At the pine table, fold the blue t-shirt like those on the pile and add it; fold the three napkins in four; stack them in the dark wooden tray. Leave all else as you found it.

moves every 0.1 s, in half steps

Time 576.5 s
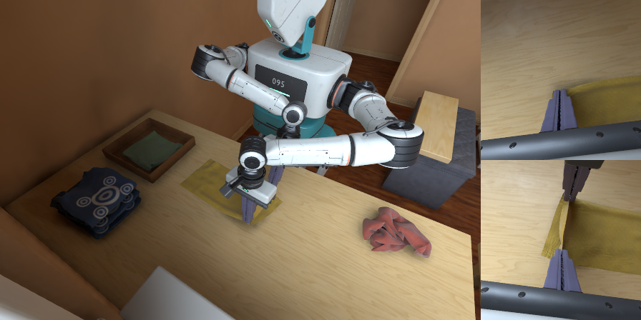C545 R525659376481595474419500558002e476577431 L506660350497600497419499559002e582584348

R489454508503500504500 L491454509e503476506
R487456511 L489456512503500504500e499478506
R486462509 L487462511503500504500e497482505
R489470508502502501500 L489470508
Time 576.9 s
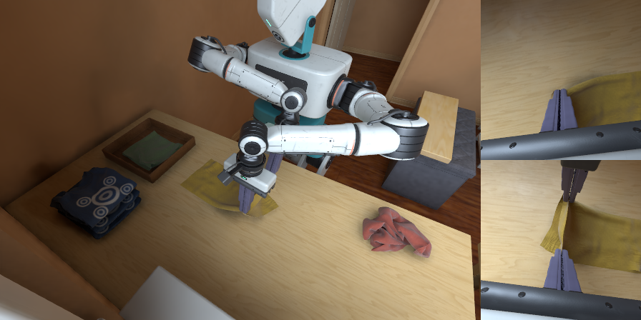C545 R523650378479595475419498558002e474572434 L503651352494600499419496558002e583580349

R492480507 L492478507501500503500
R493486505501500503500 L493486505
R496494503 L496494503
hold
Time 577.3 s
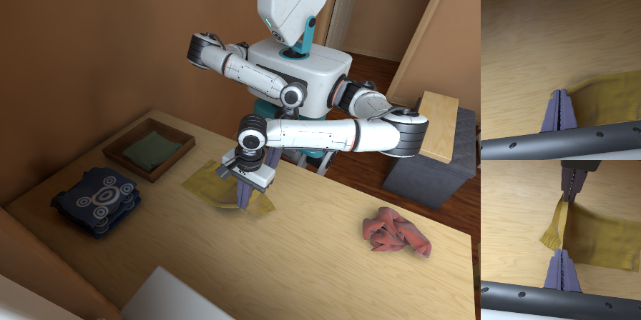C545 R521647379478594475419497559002e474571435 L502648353493600499419495558002e582578350

L500500500
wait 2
R504506497501500498500 L504508497
R510516494502500496500 L508516493501500498500
R515528490505500496500 L514528487503500495500
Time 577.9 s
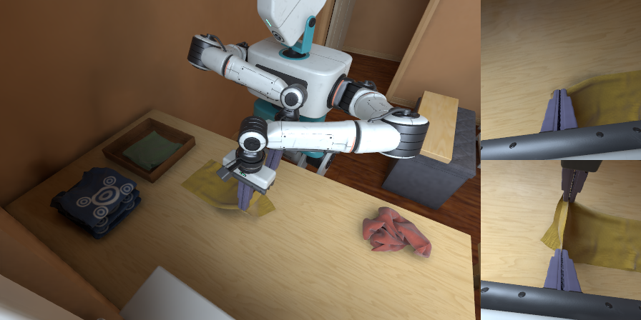C545 R522648379479595476419497559002e474572435 L503649353493600499419495558002e583579349

R518536487506500494500 L517538484502500492500
R521540486505500491500 L517542484503500490500
R518542487505500491500 L516542486505500491500
R516544488507500490500 L514542487505500491500
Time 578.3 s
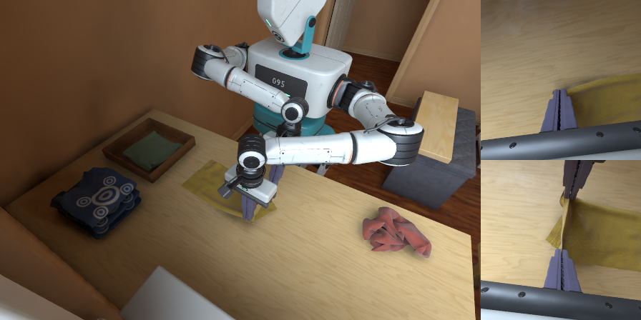C545 R527658376485597480419499559002e476578431 L507658349500600502419499558002e582583348

R516544488507498490500 L514542487506500494500
R512538490508500493500 L512536490507500495500
R508530493507500495500e503536490 L508530493507500495500
R506522494505500496500e499534493 L505522496
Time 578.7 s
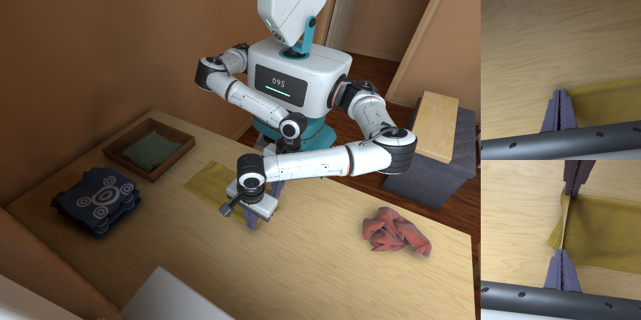C545 R529666374490599487419500558002e478586428 L510667347505600508419500558002e580588347

R502514496505500496500e498528495 L504514497501500498500
R503508499e499516497 L504508497501500498500
Re498510499
hold
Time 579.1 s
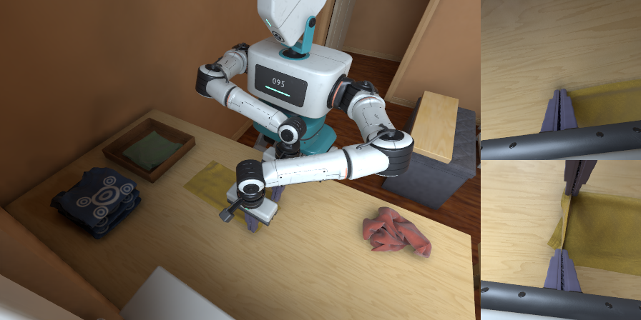C545 R530668373492599489419500558002e478590428 L510669346506599508419500558002e580589347

hold
hold
R497502501 L497500501 B500500502
R495502502500502500500 L495500502500502500500 B500500505
R492502502 L492500502 B500500508
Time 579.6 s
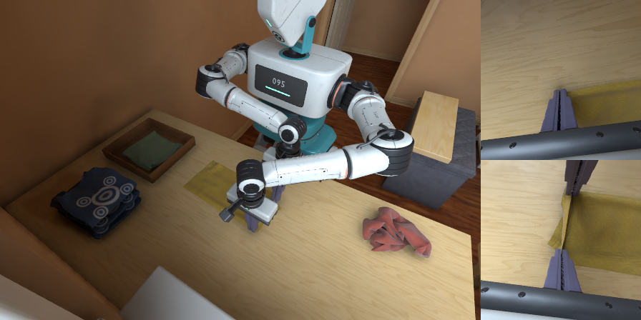C545 R530668373492599488419500558002e478590427 L510669346506599508419500558002e580589347

R489502503500502500500 L489500503500502500500 B500500511
R489502503500504500500 L486500504500502500500 B500500514
R486500504500504500500 L483500507500504500500 B500500517
R484500505500504500500 L477500508500506500500 B500500519
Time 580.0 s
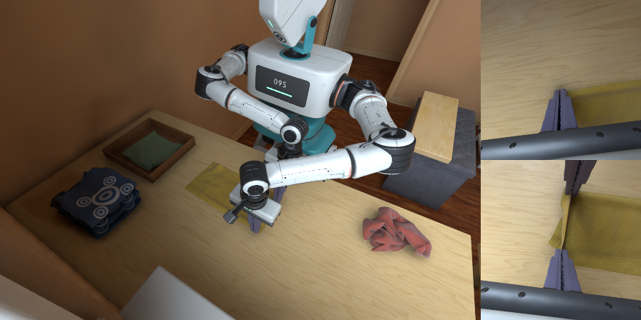C545 R532668372492599488418500557002e477590425 L513669345506599509418500557002e582590349

R479500505500506500500 L475500509500506500500 B500500520
R477500506500508500500 L471500512499506502500 B500500521
R476502507502508501500 L468500513499508502500 B500500522
R473502508502508501500 L467500512500508500500 B500500522
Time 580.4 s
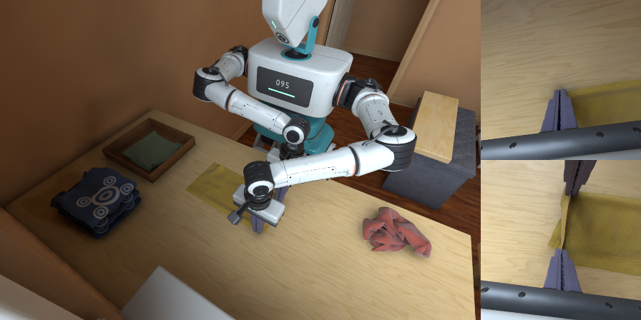C545 R533668372492599488417500556002e476590421 L514668345506600508417500556002e584590352

R473500508500508500500 L464502512500508500500e460498511 B500500521
R471500507501508498500 L464500512500508500500 B500500519
R473500508501508498500 L466498513500508500500 B500500517
R476502507500508500500 L468500513500508500500 B500500515
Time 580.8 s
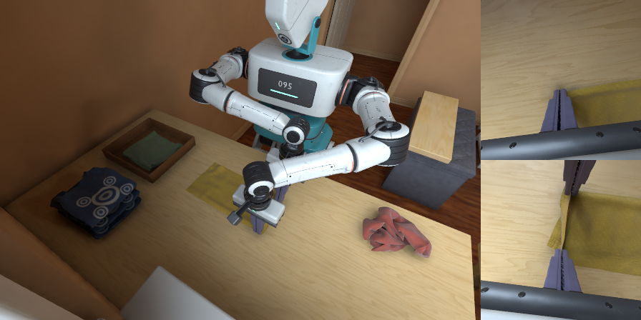C545 R533668372493599488417501556002e474589418 L514668345506599508417500556002e583590356

R477502506500506500500 L471502512500506500500 B500500513
R481500506500504500500 L475500509499506502500 B500500510
R484500505500504500500 L478500507 B500500507
R486500504502504501500 L483500507500504500500
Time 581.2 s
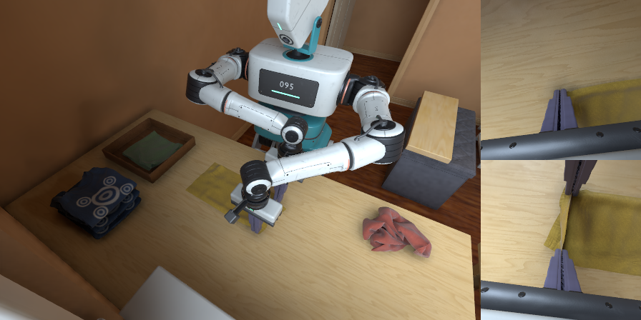C545 R532668373493599488417501556002e472589416 L513668345506600508418500557002e581591358

R489500503502504501500 L486500506
R490500502 L489500503500502500500
R495500502500502500500 L495500502
L497502501
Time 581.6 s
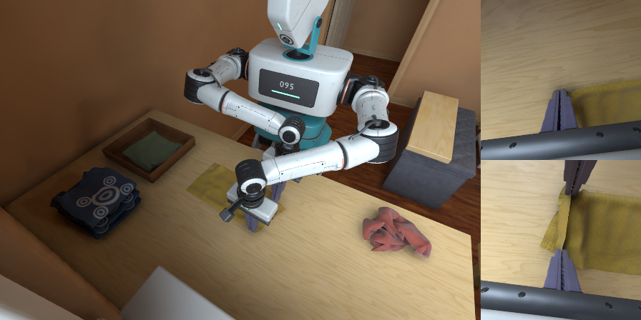C545 R530668373492599489419500558002e471589417 L510668346506599508419500558002e578591359

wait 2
R500500500500500500510 L500500500
R500500500500500500505
R500500500500500500515
R500498500
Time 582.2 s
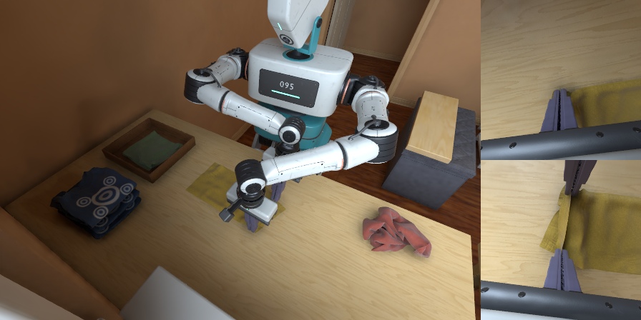C545 R530668373492599489419500558009e471589417 L510669346506599508419500558002e578591359

R500498500500500500526
R501494498 L501500498
R500490496501500503520
R499484493503500506500 L500500500503500499500
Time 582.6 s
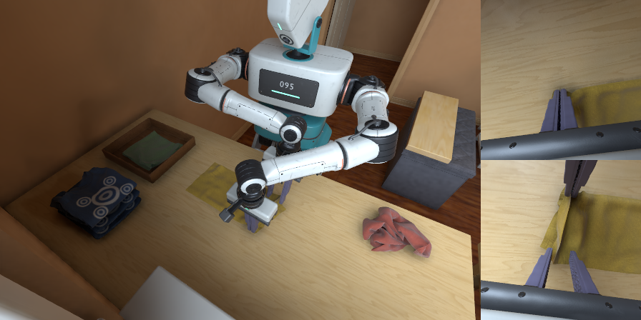C545 R530666373490599490419498558036e471588417 L510669346506599508419500558002e578591359

R498478487509502509500 L500500500504500497500
R496482482510502512500 L500500500504500497500
R494492481509502514500
R492498485506502510500
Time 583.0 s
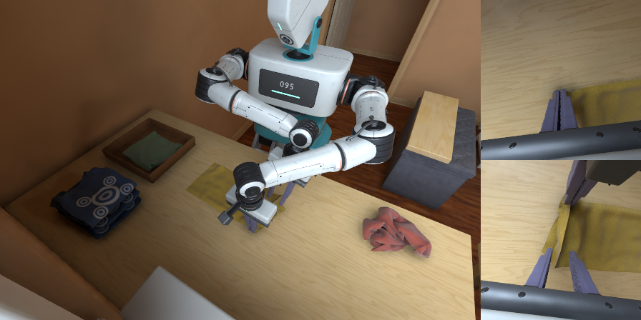C545 R529663369482598497421487559036e480587414 L510669346507599511419500558002e577592359

R492498489503502506500 L499500502501500498500
R497500494503500504500
R499500497 L500500500
hold
